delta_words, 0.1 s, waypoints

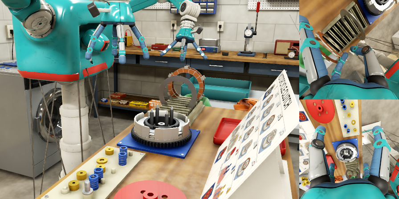R -78 92 719, -1 100 0, -24 -1 97, 126, tips 0 -73 123, 72 0 123, 0 72 123, -72 0 123. L 141 163 1209, -15 93 -34, -23 -37 -90, 12, tips 0 13 123, 96 0 109, 0 -13 123, -91 0 113. Base. Camera 1242, 0 28 96, 100 -2 0

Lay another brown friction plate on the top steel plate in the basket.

R right 0 tipaway 0 L right 12 down 7 away 17 tipaway 11 cw 4 tipright 6 close 1i500500500m500500500r497500497
